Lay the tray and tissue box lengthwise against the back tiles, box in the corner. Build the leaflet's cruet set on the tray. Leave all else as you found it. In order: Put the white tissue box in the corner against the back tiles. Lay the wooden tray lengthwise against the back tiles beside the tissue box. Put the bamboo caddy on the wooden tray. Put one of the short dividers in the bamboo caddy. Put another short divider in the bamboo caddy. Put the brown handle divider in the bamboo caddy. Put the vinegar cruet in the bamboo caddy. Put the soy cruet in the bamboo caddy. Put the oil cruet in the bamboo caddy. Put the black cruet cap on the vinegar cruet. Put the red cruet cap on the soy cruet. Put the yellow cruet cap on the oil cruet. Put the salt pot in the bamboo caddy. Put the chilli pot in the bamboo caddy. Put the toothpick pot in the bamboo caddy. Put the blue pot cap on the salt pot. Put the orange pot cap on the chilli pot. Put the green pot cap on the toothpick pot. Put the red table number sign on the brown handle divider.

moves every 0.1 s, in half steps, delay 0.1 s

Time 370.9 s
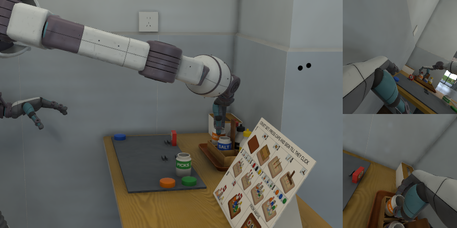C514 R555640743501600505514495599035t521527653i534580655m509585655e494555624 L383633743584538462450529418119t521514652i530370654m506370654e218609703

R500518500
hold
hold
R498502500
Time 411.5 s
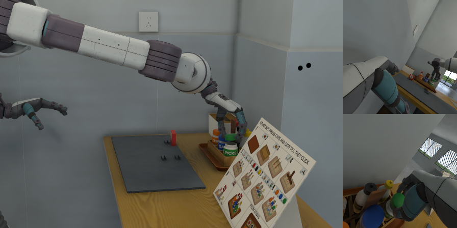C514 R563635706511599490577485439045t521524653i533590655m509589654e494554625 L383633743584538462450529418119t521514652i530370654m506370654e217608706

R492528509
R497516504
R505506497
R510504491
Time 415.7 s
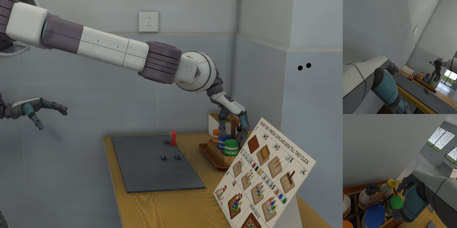C514 R562635707500600501580500440056t521519653i534595654m509595654e494554621 L383633743584538462451529418119t521514652i530370654m506370654e217607706

R398510538498472500500e497504481
R393518545500470502500e497510491
R396516552500470502500t500501500e498510502
R401518559500468502500e499512516
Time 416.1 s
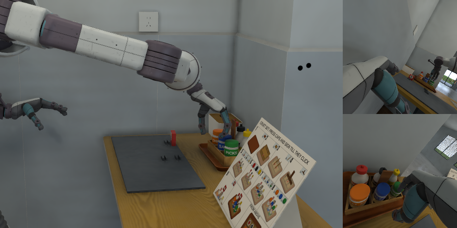C514 R543635715501600500589499455059t521518653i533597654m509598654e494554617 L383633743584538462451529418119t521514652i530370654m506370654e217607707

R407518570500468502500e499514530
R420516582500468502500e499514544
R428518592500468502500e497516558
R441518600500468500500e497516568
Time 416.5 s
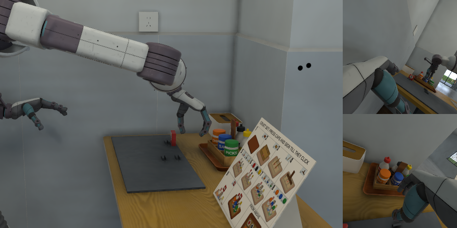C514 R524638728501600500597499476058t521519653i533597654m509598654e494556622 L383633743584538462451529418119t521514652i530370654m506370654e217607706

R450518605502470500500e494516574
R459518605500472500500e492514576
R463512601500472500500e490512573
R470510582502478500500e490508559
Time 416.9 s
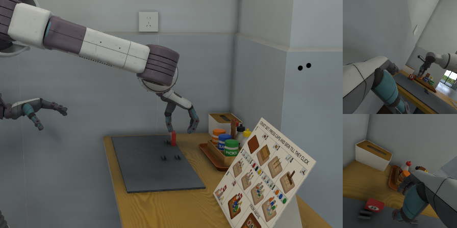C514 R514641748501600500600499497058t521519653i533597654m509598654e492559637 L383633743584538463451529418119t521514652i530370654m506370654e217607706

R476510557502484500500
R489502531502492500500
R496502512
R500502502
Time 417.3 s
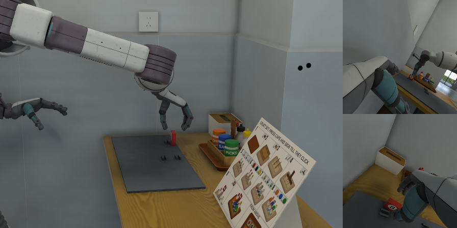C514 R509643761501600500600499509058t521519653i533597654m509598654e490561646 L383633743584538462451529418119t521514652i530370654m506370654e217607707

hold
hold
R498518502t500503500i500497500m500497500
R497534504t500505500i500495500m500496500
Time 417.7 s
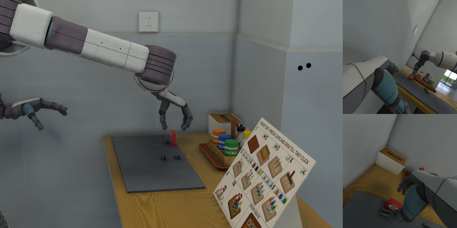C514 R508643761500600500600499509058t521519653i533597654m509597654e490561647 L383633743584538462451529418119t521514652i530370654m506370654e217607707

R495544503500498502500m500496500
R497538504t500504500i500495500m500496500
R498524500t500504500i500495500m500496500
R498512500i500495500m500496500
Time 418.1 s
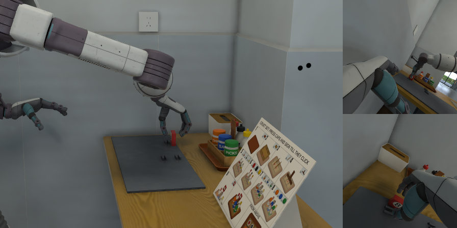C514 R508651762500600500600500510048t522524653i533591654m509592654e489565648 L383633743584538462450529418119t521514652i530370654m506370654e217607707

Rt500504500i500495500m500496500
Rt500504500i500495500m500496500
Rt500504500i500495500m500496500
Rt500504500i500495500m500496500
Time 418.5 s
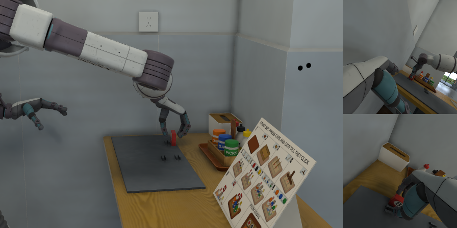C514 R508652762500600500600500510039t522527653i533586655m509588654e489565648 L382633743584538462451529418119t521514652i530370654m506370654e217607707

Rt499504500i500495500m500496501
Rt499504500i500495500m500496501
Rt500505500i500495500m501496500
Rt500505500i500495500m501494500
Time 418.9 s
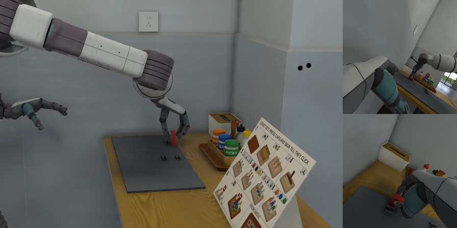C514 R508652762500600500600500510028t521533653i533579655m509583655e489565648 L383633743584538462451529418119t521514652i530370654m506370654e217607707

Rt500505500i500495500m500494500
Rt500505500i500495500m500495500
Rt500505500i500495500m500494500
Rt500505500i500499500m500494500
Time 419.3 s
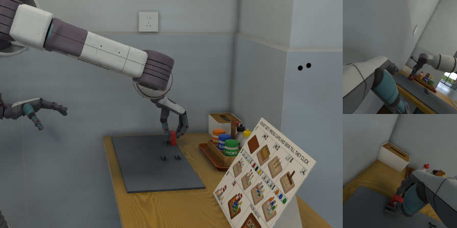C514 R508652762500600500600500510017t521537653i533574655m509577655e489565648 L383633743584538462450529418119t521514652i530370654m506370654e217607707

Rt500501500i500499500m500499500
Rt501508497i499496498m499498498
Rt501515495i499492497m499495496
Rt502519494i498490497m499492496
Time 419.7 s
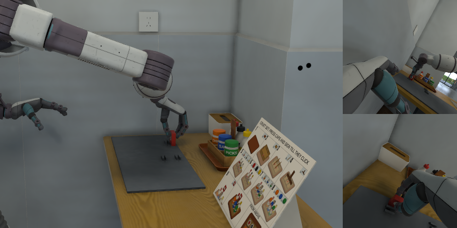C514 R508652762500600500600500510014t521539653i534573655m509575655e489565648 L382633743584538462450529418119t521514652i530370654m506370654e217607707

hold
R500496500t502517495
R500480500e506484499
R507462497e511476494
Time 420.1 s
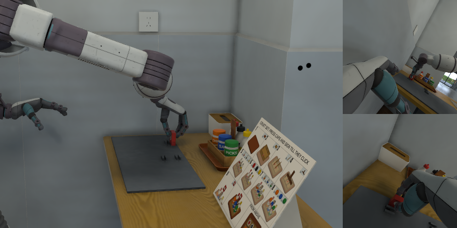C514 R508651762500600500600500510013t521540653i533572655m509574654e489565648 L383633743584538462450529418119t521514652i530370654m506370654e217607707

R529446484e516468476
R554446468500498500500e517466458
R574444455500496500500e519460446
R581444452500494500500e516460442
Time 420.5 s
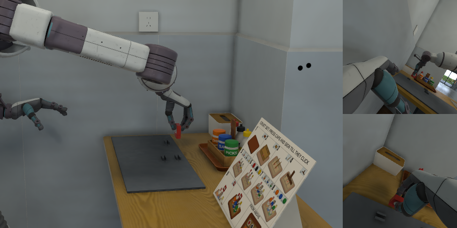C514 R515641758500600501599500510013t521540653i533572655m509574654e491560644 L382633743584538462451529418119t521514652i530370654m506370654e217607706

R583446451500494502500e513464443
R585442453500494500500e513464445
R583444451500494500500e510464449
R581448450e508468451
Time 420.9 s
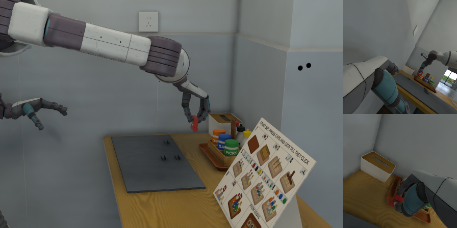C514 R529631750500600500599500514013t521540653i533572655m509574654e494552632 L383633743584538462451529418119t521514652i530370654m506370654e217607707

R585440453502496500500e505466454
R583446451500496500500e505470458
R583444451500494500500e505470460
R583444453500494500500e504472464
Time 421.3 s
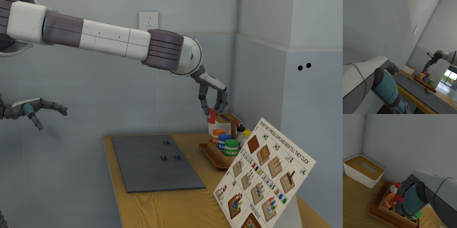C514 R546620740500600500598500517013t521540653i533572655m509574654e496546623 L383633743584538462451529418119t521514652i530370654m506370654e217607707

R583446453e501474470
R578446456500496498500e500476474
R567454460500496498500e501478480
R550468470
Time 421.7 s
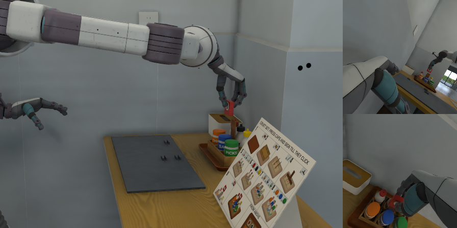C514 R564608730500600500598500521013t521540653i533572655m509574654e496540617 L383633743584538462451529418119t521514652i530370654m506370654e217607707

R527490484500498500500
R511506494
R500518500
R500514500
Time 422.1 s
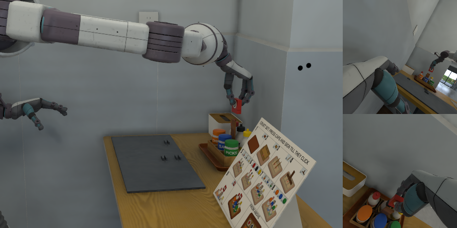C514 R569606727500600500597500523013t521540653i533572655m509574654e496539615 L383633743584538462450529418119t521514652i530370654m506370654e217607706

hold
R500504500
hold
hold
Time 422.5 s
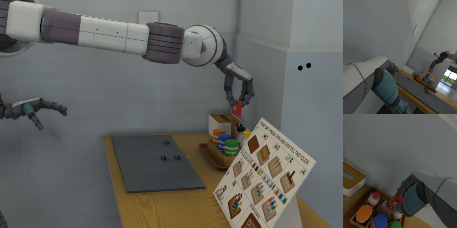C514 R569608727500600500597500522013t521540653i533572655m509574654e496540615 L383633743584538462450529418119t521514652i530370654m506370654e217607706

Rt501517495i499490496m500494497
hold
hold
R493504503497500493500
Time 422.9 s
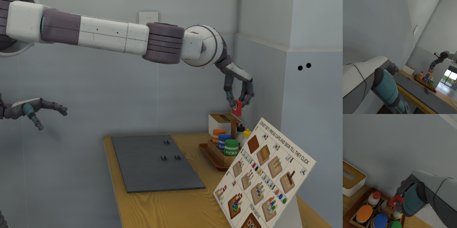C514 R569608727500600500597500522013t521540653i534572654m509575654e496540615 L383633743584538462450529418119t521514652i530370654m506370654e217607706

R489508508492500489500
R482512511488500484500
R484510514489502482500
R482512511489502480500
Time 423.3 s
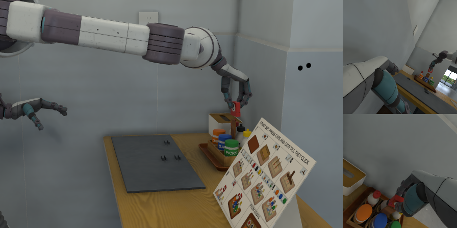C514 R568609728506600496597495523013t521540653i534572654m509575654e496540617 L383633743584538462450529418119t521514652i530370654m506370654e217607706

R484514512489500482500
R484512510490500484500
R489510508492500487500
R493510505493500491500
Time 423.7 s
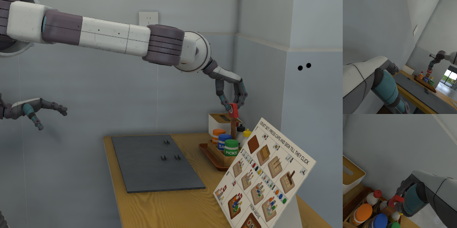C514 R565612730520597489596483523013t521540653i534572654m509575654e496542620 L383633743584538462450529418119t521514652i530370654m506370654e217607706

R498510502497500495500
R502506500
R506504499
R508502501500500502500
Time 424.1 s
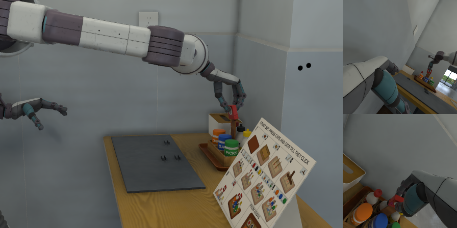C514 R565614730523596487595480523013t521540653i534572654m509575654e496543621 L383633743584538462450529418119t521514652i530370654m506370654e217607706

R508502501499500506500
R508502501498502512500e501490516
R510502502497504518500e502488523
R508502501498504514500
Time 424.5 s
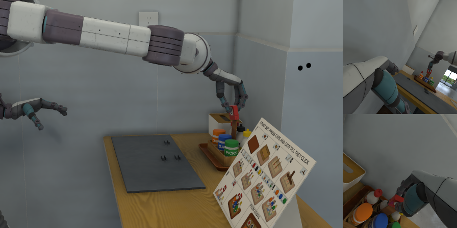C514 R566614730518597485596486522013t521540653i534572654m509575654e496543623 L383633743584538463451529418119t521514652i530370654m506370654e217607707

hold
hold
Rt503517495m499493498
hold
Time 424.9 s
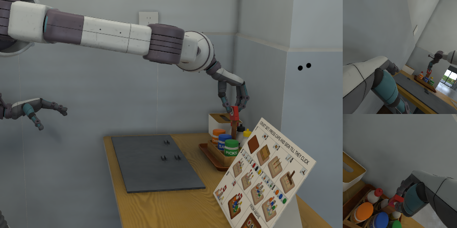C514 R566614731513598484597491521013t521540653i534572654m509575654e497542625 L383633743584538462451529418119t521514652i530370654m506370654e217607707

R500498498497500504500
R505498495496500512500
R507498493498502514500
R506500491
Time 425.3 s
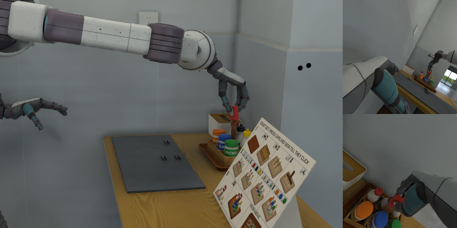C514 R567614730508598483598495521013t521540653i534572654m509574654e497541626 L382633743584538462451529418119t521514652i530370654m506370654e217607707

R502504490506500503500
R502504490510500502500
R502506490516500503500
R501506492517500505500
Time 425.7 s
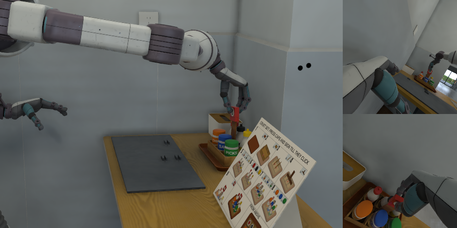C514 R567615728505599487598497520013t521540653i534572654m509574654e497542624 L382633743584538462450529418119t521514652i530370654m506370654e217607707

R502508490519500505500
R501508492519500505500
R501508494516500503500
R500504498510500502500
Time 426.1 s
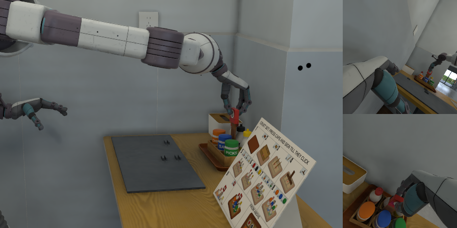C514 R567616727502600498598498520013t521540653i534572654m509574654e496543617 L383633743584538462450529418119t521514652i530370654m506370654e217607707

R500504502
hold
hold
hold
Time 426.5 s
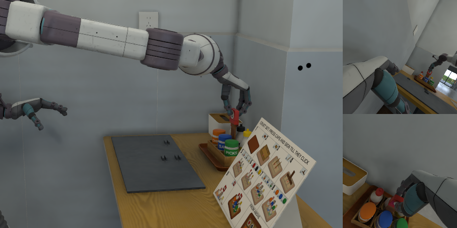C514 R567617727502600502598498520013t521540653i534572654m509574654e496544615 L382633743584538462450529418119t521514652i530370654m506370654e217607707

Rt503521493i498489496m500492496
R500504500t504532487i497483493m499486493
R500510500t505535485i496481492m499485492
R500514500t505536485m499484493
R500514500
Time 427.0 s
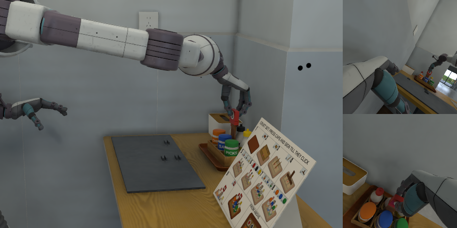C514 R567617727502600502598498520011t521541653i533572654m509574654e496544615 L382633743584538462451529418119t521514652i530370654m506370654e217607707

R500520500t505535486i497480492
R500524500
R500528500
R500532502t504535485i497482493m498483492
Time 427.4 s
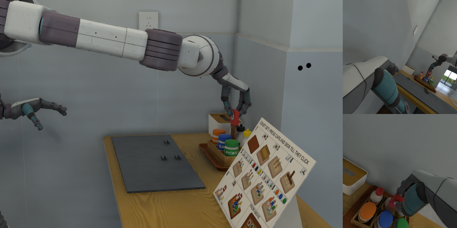C514 R567618727502600503598497519011t521541653i534572654m510574654e495545615 L382633743584538462451529418119t521514652i530370654m506370654e217607707

R500536502
R500540502e501506504
R504506501e500500498 L506502503
hold
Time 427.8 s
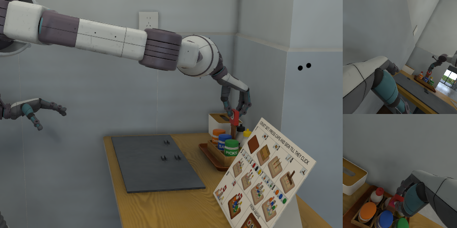C514 R567618727502600503598497519011t521541652i534572654m509574654e495545616 L382634743584538462450529418119t521514652i530370654m506370654e217607707

R506506503
hold
hold
hold
